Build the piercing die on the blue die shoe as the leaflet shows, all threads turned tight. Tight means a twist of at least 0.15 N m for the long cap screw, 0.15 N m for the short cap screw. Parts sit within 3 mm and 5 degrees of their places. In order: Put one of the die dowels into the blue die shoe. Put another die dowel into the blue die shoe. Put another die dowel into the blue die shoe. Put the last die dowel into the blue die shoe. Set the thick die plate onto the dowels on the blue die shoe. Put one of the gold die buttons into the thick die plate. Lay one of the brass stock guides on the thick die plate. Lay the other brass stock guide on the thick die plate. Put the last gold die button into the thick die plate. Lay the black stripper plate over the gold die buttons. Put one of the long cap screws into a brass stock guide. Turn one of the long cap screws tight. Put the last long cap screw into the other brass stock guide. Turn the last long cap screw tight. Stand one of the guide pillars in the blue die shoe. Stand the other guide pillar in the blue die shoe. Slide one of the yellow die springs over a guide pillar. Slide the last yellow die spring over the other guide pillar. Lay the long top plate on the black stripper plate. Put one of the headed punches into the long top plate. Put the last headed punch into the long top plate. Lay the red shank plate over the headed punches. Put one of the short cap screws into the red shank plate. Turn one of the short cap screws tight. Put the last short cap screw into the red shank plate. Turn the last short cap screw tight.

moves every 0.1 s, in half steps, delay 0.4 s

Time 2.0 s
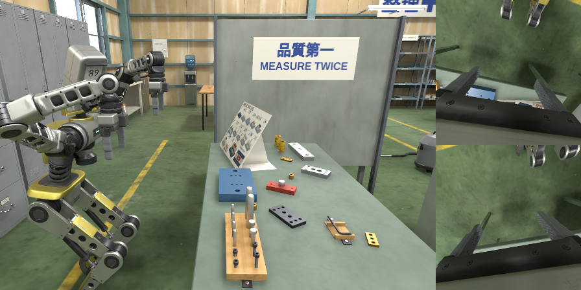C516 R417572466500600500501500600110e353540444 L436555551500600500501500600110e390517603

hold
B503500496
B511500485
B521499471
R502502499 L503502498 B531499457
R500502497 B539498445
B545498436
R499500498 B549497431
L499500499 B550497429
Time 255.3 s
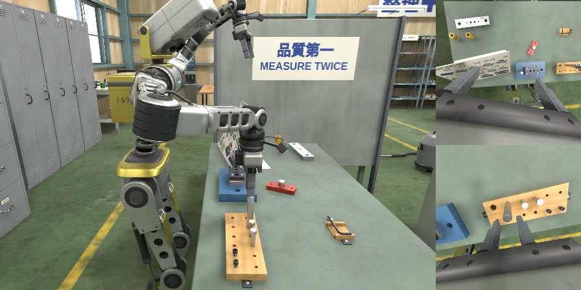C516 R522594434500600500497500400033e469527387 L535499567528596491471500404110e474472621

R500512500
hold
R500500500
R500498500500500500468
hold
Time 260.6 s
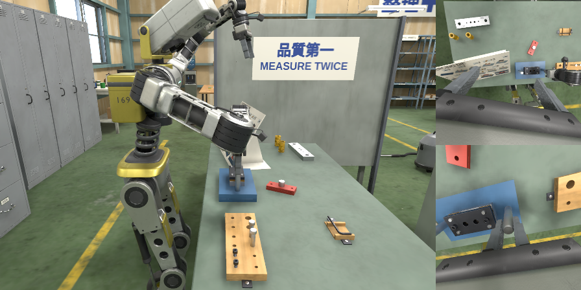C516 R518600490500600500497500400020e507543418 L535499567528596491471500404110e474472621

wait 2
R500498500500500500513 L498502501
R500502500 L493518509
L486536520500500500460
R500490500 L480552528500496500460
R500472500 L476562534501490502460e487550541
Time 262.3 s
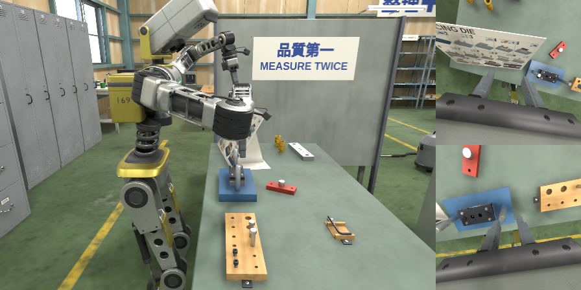C516 R522577482505600501503500400033e506531412 L520536588522598502511500401054e462500640

R524428461501490491500 L453510564500472506500
R520442467500492494500 L460502555499478504500e460550500
R519448470500494494500e486474484 L466498548499480504500e461532499
R518448472502494493500e482468485 L468500546499480504500e454510497
R518450474500494494500e480466486 L467500544499482504500e449500495
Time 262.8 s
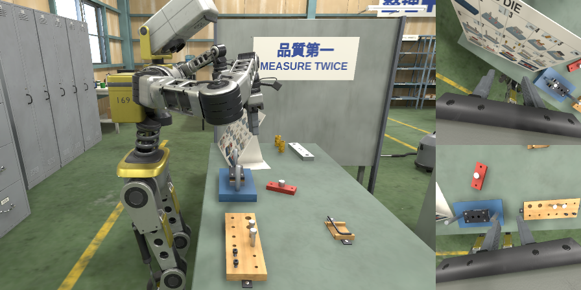C516 R530553470515599503515501401033e499521403 L507546606514599506540499409054e449522644

R516454475500494494500e483472489 L467498544499482504500e451496494
R516452475502494493500 L468498546499482503500e454498491
R519444470502492493500 L458500555497476503500e438496486
R522436467502490493500e485476493 L449500570496470506500e429490481
R521438469502492493500e483470493 L443500578496466506500e429482475
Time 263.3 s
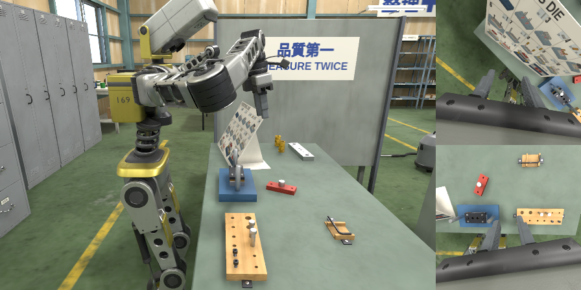C516 R535539462520598504521500402033e494513400 L498546619510599507557500418054e436526643

R518448472502494493500e488476496 L443500578496466506500e427472475
R515458477501494496500e493484498 L442500576495466504500e434460471
R510468481501496496500e493486498 L442500576497466503500e442452468
R505482492e493490498 L446500575497468503500e453442470
L449500570497470503500e464440471
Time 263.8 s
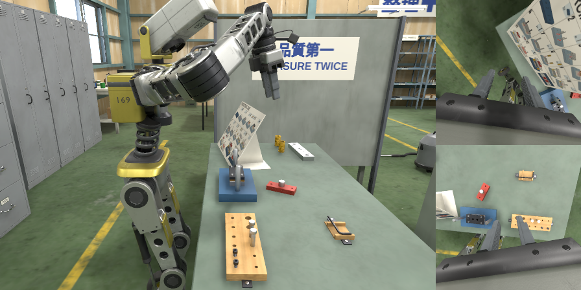C516 R540523454526596508528500404033e490507398 L484546638504600504577500437054e417522637

R502500499 L455500563496476501500e476444475
L462498554498484501500e485462482
L467498544e492482490
L475500537
L485502523
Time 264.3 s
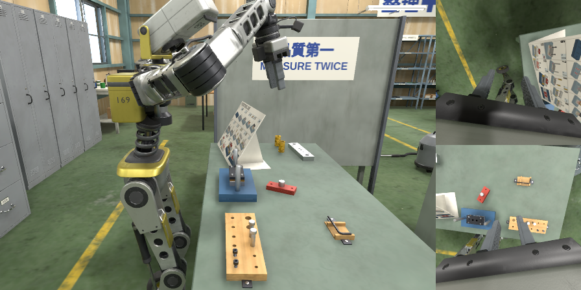C516 R541519452528596509530500405033e489504398 L470546658500600500592500461054e405508629

hold
hold
hold
R500500500500498500500
B500500497
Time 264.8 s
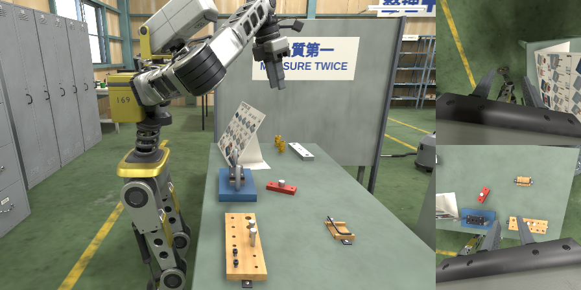C516 R541519452528596509530500405033e489504397 L464546666500600500593500464054e404505628

B500500492
R500500500 B500500485
B500500478
B500500472
L502500499 B500500466
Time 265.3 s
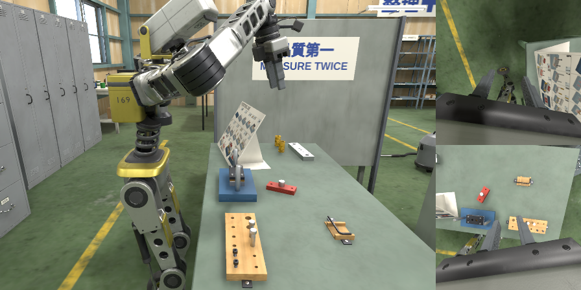C516 R541519450528596509530500405033e488505397 L466546665500600500593500463054e405505628

R499500498 B500500460
B500500454
B500500449
R500500500500502500500 B500500444
B500500440
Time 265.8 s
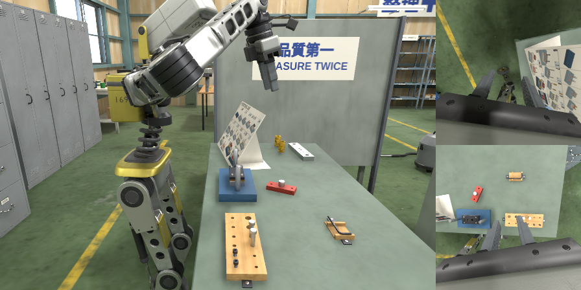C516 R532519439529596505518500402033e474505392 L483546661500600500588500453054e419505631

L502500499 B500500435
R499500498 B500500431
B500500428
B500500425
B500500422
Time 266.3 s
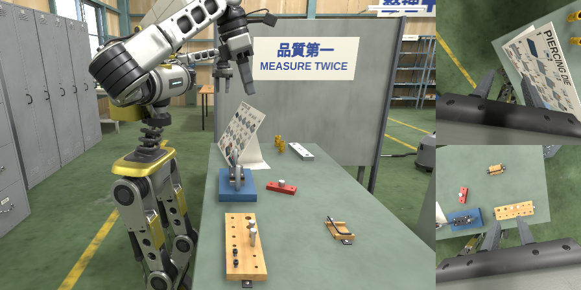C516 R514519419529596499496500400033e446505386 L515546646500600500575500434054e445505632

B500500420
B500500418
B500500417
B500500417
B500500417
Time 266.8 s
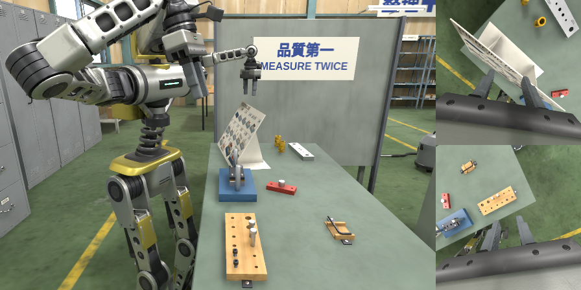C516 R483519401528596490467500406033e408505389 L550546618500600500553500415054e479505624

B500500417
B500500418
B500500419
B500500422
B500500424
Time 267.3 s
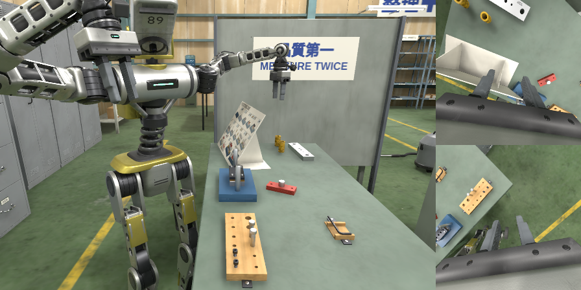C516 R444519392523596482439500421033e370505404 L577546576500600500524500403054e512505605

B500500427
B500500430
B500500435
B500500439
B500500443
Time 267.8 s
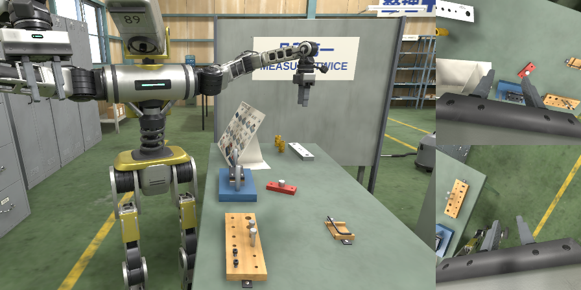C516 R408519395517596476418500443033e341505428 L589546532500600500494500400054e536505578

B500500448
B500500454
R502500499 L501500502 B500500459
B500500465
B500500471
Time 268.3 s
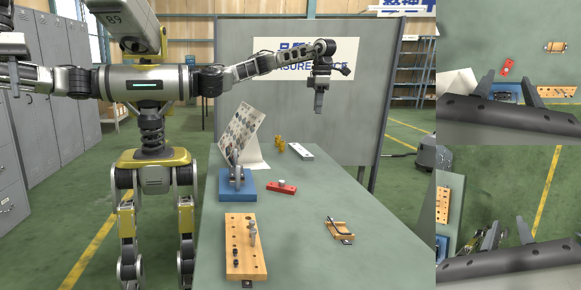C516 R381519404511596473407500463033e324505452 L589546496500600500471500404054e548505554

B500500478
L501500502 B500500484
R502500499500498500500 B500500490
L501500502 B499500496
B494500500
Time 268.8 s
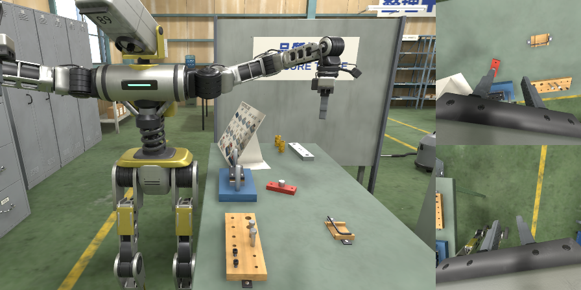C516 R368519412507596471403500475033e317505467 L586546477500600500459500409054e552505539

B484500501
B473500500
B462500500
B454500500
B447500500
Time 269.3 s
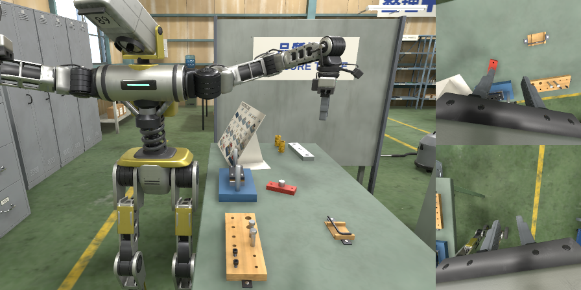C516 R367519415507596472403500476033e316505472 L585546478500600500458500409054e552505541

B441500500
B437500501
B434500501
B434500500
B436500500
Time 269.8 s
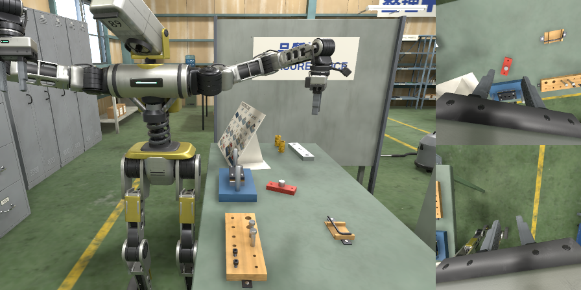C516 R368519442507596472403500476033e318505498 L587546504500600500458500409054e554505567

B439500501
B444500501
B451500500
B459500500
B467500500
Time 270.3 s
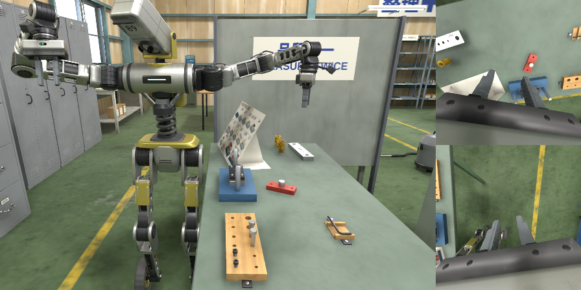C516 R371519478507596471403500476033e320505533 L589546541500600500458500409054e556505603

B477500500
B488500500
B497500504
R500502496 B501500516
B501500532
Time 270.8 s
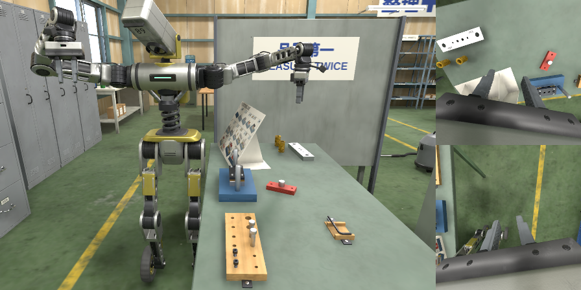C516 R372519499507595471403500476033e321505554 L590546562500600500458500409054e557505624

R503498501 L502500504500498500500 B500500547
R503498501 B500500558
R502500499 L501500502 B499500565
B499500567
L500500502 B500500564
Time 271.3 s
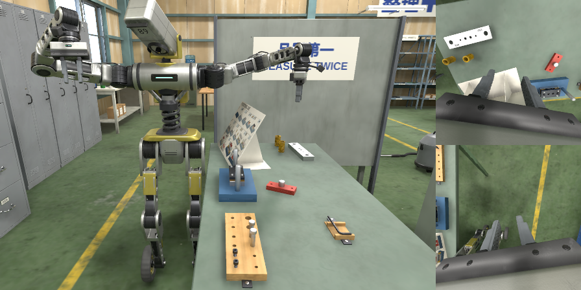C516 R381519494510596472406500467033e326505544 L593546576500600500467500406054e554505635

B500500556
B500500544
B500500529
R498500500 L500500498 B500500513
R496500500 L500500496
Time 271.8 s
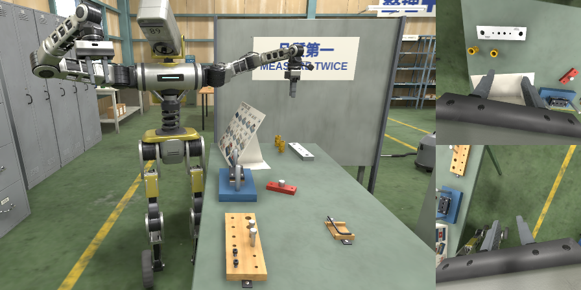C516 R409519483516596475416500445033e343504518 L595546614500600500491500400054e542505662

hold
R500500500
L500500500
hold
hold
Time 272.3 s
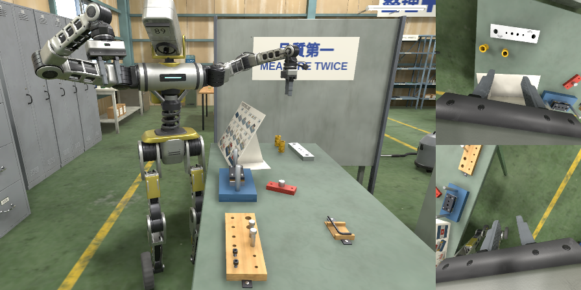C516 R415519481517596476419500441033e347505514 L594546621500600500496500400054e539505667

E502500
E515497
E542490
E575481
E606474
E628468
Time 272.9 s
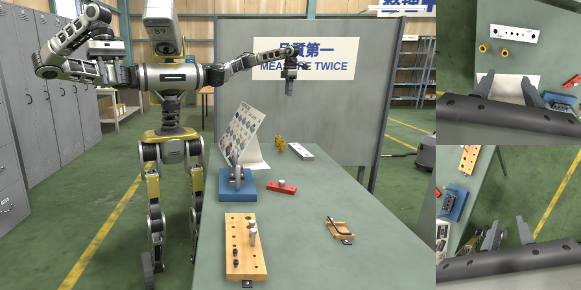C516 R415519481517596476419500441033e347505513 L594546621500600500496500400054e539505667

E638466
E633467
E614472
E583480
hold
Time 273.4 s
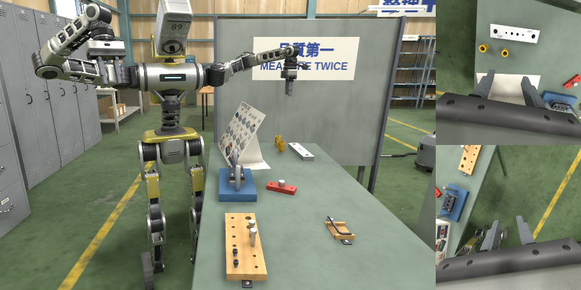C516 R415519481517596476419500441033e347505513 L594546621500600500496500400054e539505667

hold
hold
hold
hold
hold
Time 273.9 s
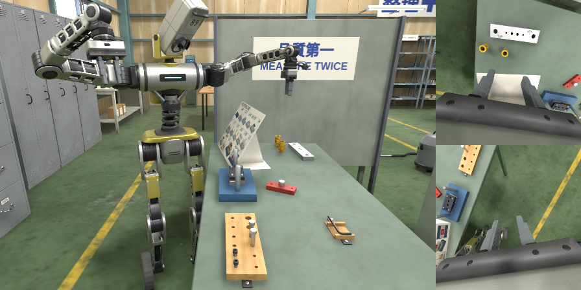C516 R415519481517596476419500441033e347505513 L594546621500600500496500400054e539505667

hold
L499518510500504500500
L497540521500510500500
L498554530500514500500
L497562535500516500500
L495574539500520500500
L497582545500522500500e476530518
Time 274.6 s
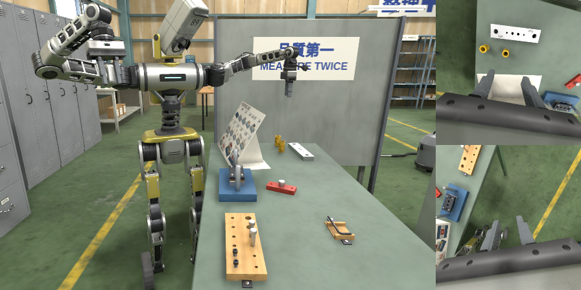C516 R415519481517596476419500441033e347505513 L594552624500600500491500400054e538506668

L496586548500522500500
L496588548500522500500
L494588549500522500500
L495584547499522498500e481528511
Re503502498 L496578541499520498500e486532507
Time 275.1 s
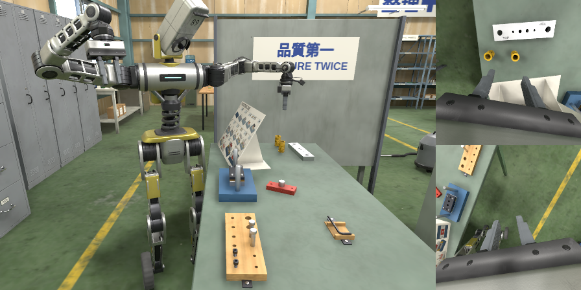C516 R415519481517596476419500441033e347505513 L593571635500600500474500404054e531512673

L497568538500518500500e492528506
Re500496500 L498558533502514499500e495520503
L496550527502512499500
L497540521500510500500e500500500
L498530516500508500500e509490496
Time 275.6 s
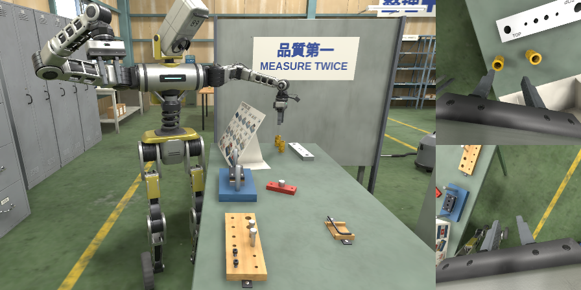C516 R415519481518596476419500441033e348505513 L592593647500600499455499411054e528520675

L499514510e506490498
hold
L500500500
hold
L500504500
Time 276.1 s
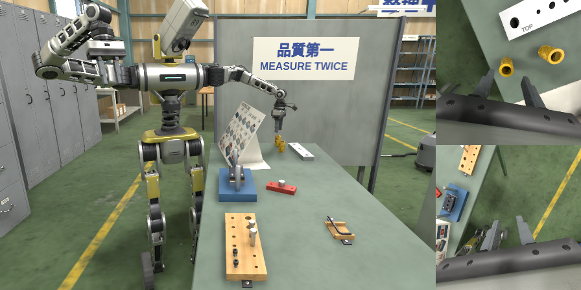C516 R415519481517596476419500441033e347505513 L591603652500600500448500415054e528520675

L500518500e509496496
L501534502e521494491
L501540502e519502492
L501540502
L501534502
L503528501
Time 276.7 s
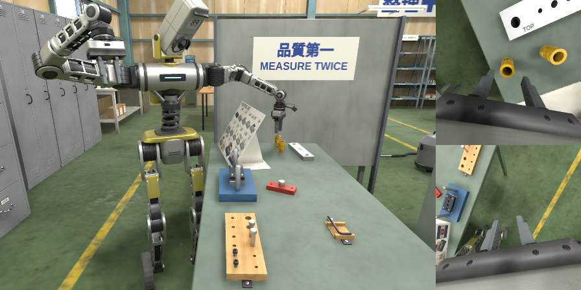C516 R415519481517596476419500441033e347505513 L591606653500600500448500415054e530519674

L501522502
L500516500
L500510500
hold
hold
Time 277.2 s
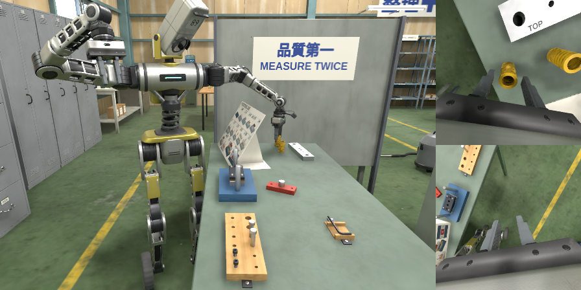C516 R415519481517596476419500441033e347505513 L591616653500600500448500415054e533523672

hold
L500498500500500500460
L500498500500500500460
L500500500500500500464
hold
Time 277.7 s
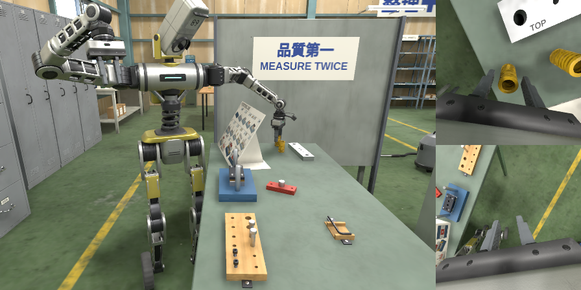C516 R415519481517596476419500441033e347505513 L592617653500600500448500415054e534523672

L500498500
L500492500
L500486500
L498480501
L509472492500502500500
L524466475500506500500
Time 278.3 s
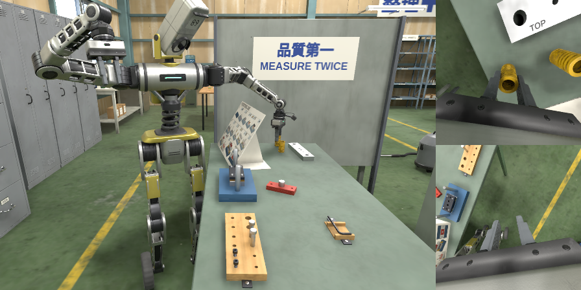C516 R415519481517596476419500441033e347505513 L592617653500600500448500415031e534523672

L538460460500508500500e526496485
L549452451500510500500e536498481
L556446444500512500500e546496472
L560442439500514500500
L562440435500514500500
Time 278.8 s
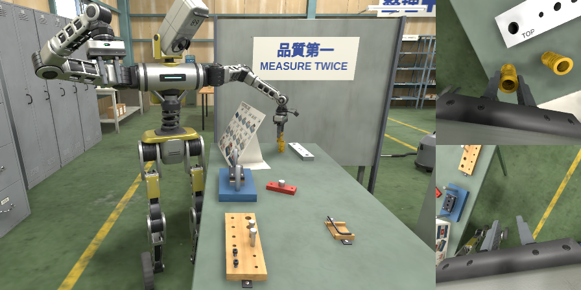C516 R415519481517596476419500441033e347505513 L596609648500600500445500417031e536520671

L562440435500512500500
L563440436500512500500
L563440436500514500500e550504445
L562440437500514500500e548508439
L563438436499514498500
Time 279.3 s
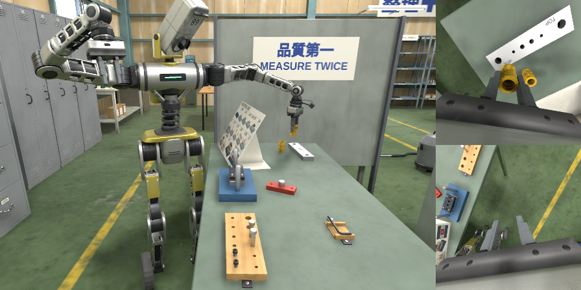C516 R415519481517596476419500441033e347505513 L613593631500600500435500424031e550518660

L554442430501514497500
L539446421502512499500
L511458416500512500500
L473476412500514500500
L444490415500514500500
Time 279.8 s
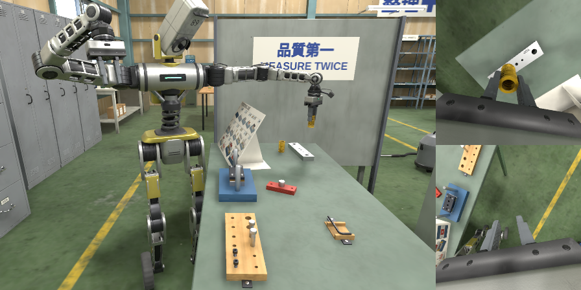C516 R415519481517596476419500441033e347505513 L629576613500600500425500433031e563519642

L429500422500514500500
L424506426500514500500
L421508425498512501500
L420508423498512501500
L423508424498514501500
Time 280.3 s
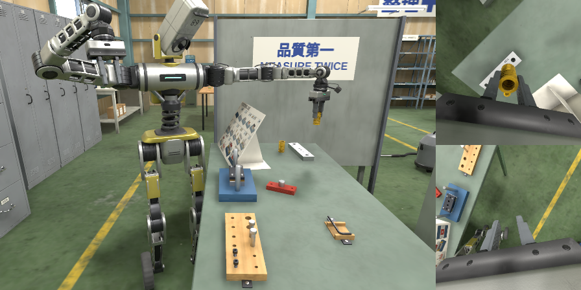C516 R415519481517596476419500441033e347505513 L621570590500600500417501444031e566518636

L423508424498514501500
L423506424501514502500
L423506424501514502500
L423508424500512500500
L422508427498512501500
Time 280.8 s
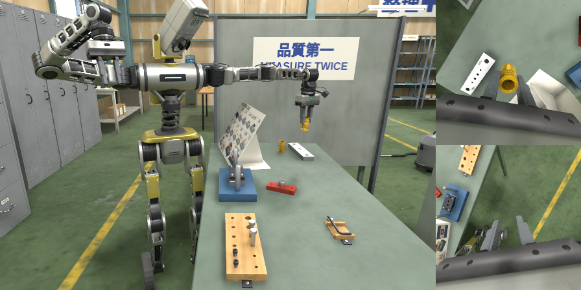C516 R415519481517596476419500441033e347505513 L599573569500600500411500455031e567518634

L422506427498514501500
Re498500501 L423506424500514500500e512502435
L423506424500514500500
L425504423500514500500
L424508426500514500500
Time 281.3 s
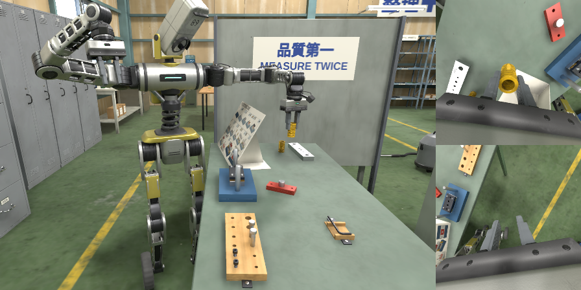C516 R415519481517596476419500441033e347505513 L578575548500600500406500466031e571521620

L424508426498512501500
L424508426498512501500
L423506424500514500500
L423506424500514500500e476502406
L424506426498514501500
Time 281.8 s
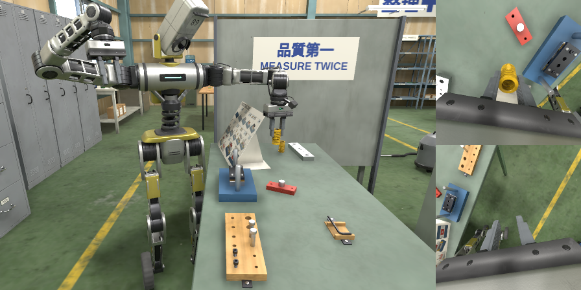C516 R415519481517596476419500441033e347505513 L557577528500600500402500479031e572523598

L425504427498514501500
L429504432500512500500
L437506438499510498500
L448506448497510499500
L458504458498508501500
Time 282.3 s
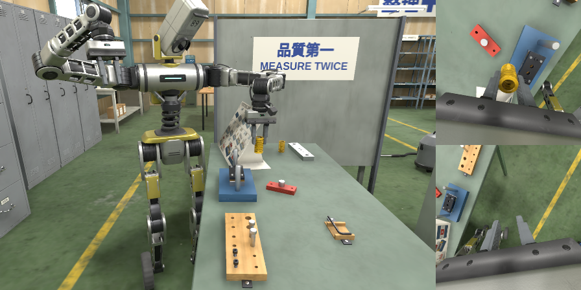C516 R415519481517596476419500441033e348505513 L535579507500600500400500492031e564524573

L465502466500506500500
L471502474500504500500
L478500481500504500500
L486500486
L491500489
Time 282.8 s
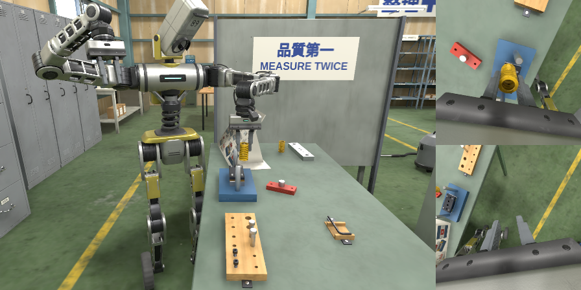C516 R415519481517596476419500441033e348505513 L521580494500600500400500500031e554525558

hold
hold
hold
L503510501
L503522501
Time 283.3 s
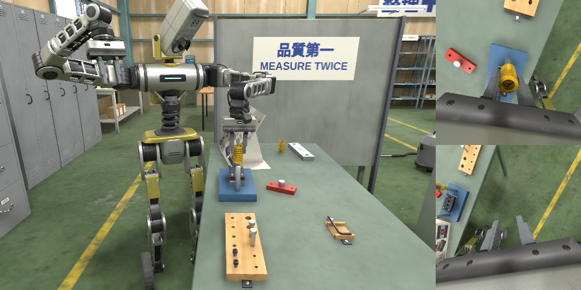C516 R415519481517596476419500441033e348505513 L517581490500600500400500502031e550525554

L502534499
L502542499498502501500
L500550500
L500556500
L500556500
L500554500
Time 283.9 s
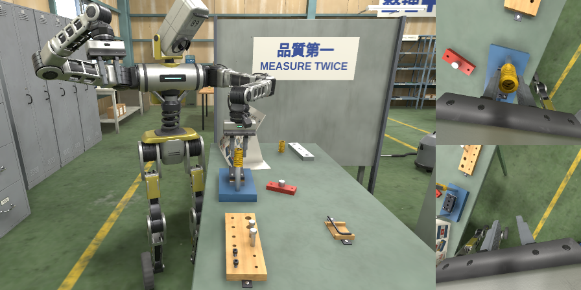C516 R415519481517596476419500441033e348505513 L518586490500600500400500502031e550529554

L500548500
L498540501
L498532501
L500526500
L500520500
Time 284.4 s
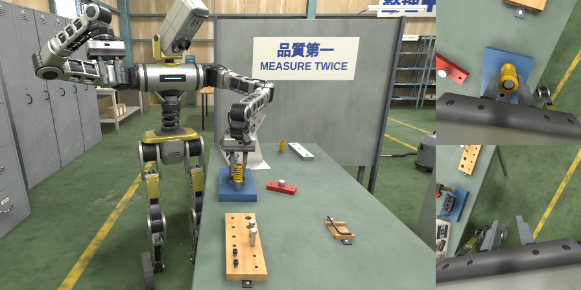C516 R415519481517596476419500441033e348505513 L518603490499600500400499503031e548536554

L500514500
hold
L500506500
hold
hold
